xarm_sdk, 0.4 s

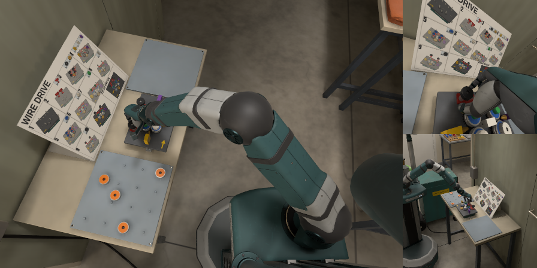R 419 534 955, -11 13 -99, 75 66 0, 22, tips 16 23 124, 15 78 126, 6 44 74. Base. Camera 13 329 1827, 39 -5 -92, -1 -100 5
arm.set_servo_cartesian([419.0, 534.0, 955.3, 179.9, -9.9, 131.1])
arm.set_gripper_position(196)
arm.move_thumb(16.1, 23.4, 124.3)
arm.move_index(15.5, 77.6, 125.7)
arm.move_middle(6.3, 43.5, 74.3)
base.move(0.0, 0.0, 0.0)

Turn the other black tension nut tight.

arm.set_servo_cartesian([440.0, 544.1, 956.2, 180.3, -9.9, 130.4])
arm.set_gripper_position(168)
arm.move_thumb(15.6, 23.0, 124.3)
arm.move_index(14.8, 69.3, 125.1)
arm.move_middle(6.2, 44.3, 74.2)
base.move(0.1, 0.0, 0.0)
